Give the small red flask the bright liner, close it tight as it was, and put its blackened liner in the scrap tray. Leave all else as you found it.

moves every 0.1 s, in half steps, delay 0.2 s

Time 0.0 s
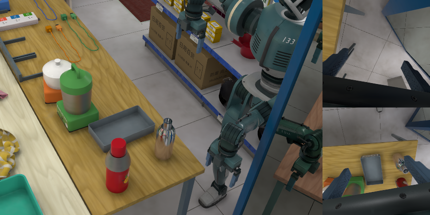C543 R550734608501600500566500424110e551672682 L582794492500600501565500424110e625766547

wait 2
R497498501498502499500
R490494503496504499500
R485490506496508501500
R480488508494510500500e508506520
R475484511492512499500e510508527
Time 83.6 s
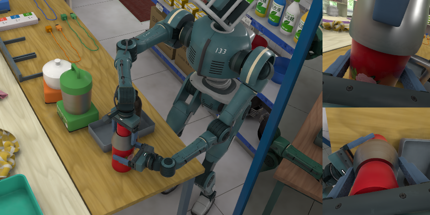C543 R493801536500600500421500562088e488750611 L488819538411508545545500589088e592810564

R499500502500606500500
R499500502498606499500
R499500502499604497500
R500500500501606498500e503498499
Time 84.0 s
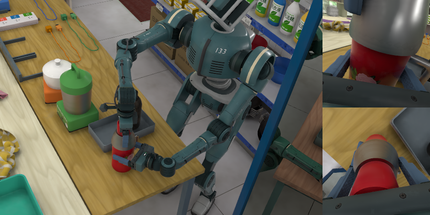C543 R493801536500600500496500600088e488749611 L488819538411509545545500589088e592810564

R500502500501606498500
R500502500500604500500
R499500502500606500500
R499502502500606500500e499494502
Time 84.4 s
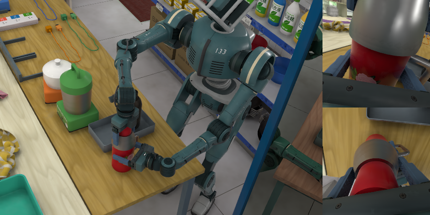C543 R493801535500600500566500575088e488749611 L488819539411509545545500589088e592810564

R501502503501606498500
R501502503501604498500
R501502503501604498500
R502502501501604498500
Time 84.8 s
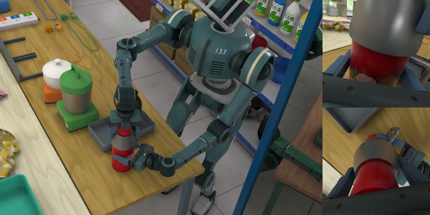C543 R493801535500600500599500516088e488749611 L488819539411509545546500589088e592811564

R502502501501606498500e501500498
R502502501501606498500
R502502501499606497500
R502502501499600497500e498498503
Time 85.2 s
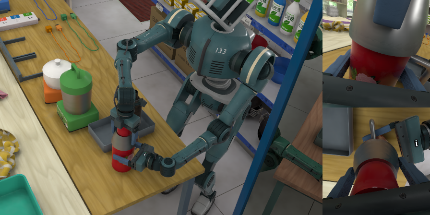C543 R493801535500600500576500435088e488749610 L488819539411508545545500589088e592810564

R503502502498584499500
R503502502500562500500
R502502501501532498500
R502502501499510497500
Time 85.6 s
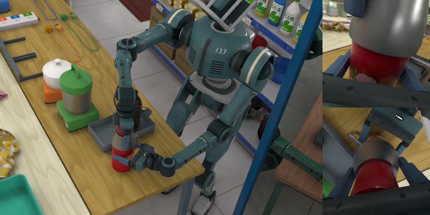C543 R493801536499600500520500402088e488749611 L488819539411508545546501589088e592810564

hold
hold
R500500500500500500500
hold
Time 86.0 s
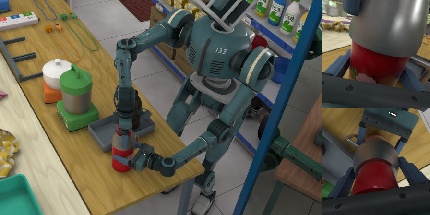C543 R493801536500600500510500401088e488749611 L488819539411509545545501589088e592810564

hold
hold
R502500501500478500514
R503500499500454500500
R503502499500430500500
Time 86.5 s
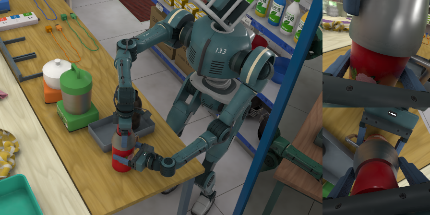C543 R493801536500600500510500401088e488749611 L488819539411509545546500589088e592810564

R503500499500412500500
R500500500500402500500
R500500500500402500500e500496500
R500502500500402500500
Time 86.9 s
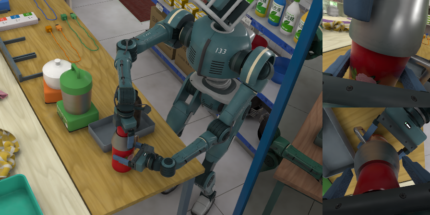C543 R493801536500600500554500416102e488750611 L488819538411508545545500589088e592810564

R500500500500402500500
R500500500502400501500
R500500500501404503500e501494503
R500500500499422502500
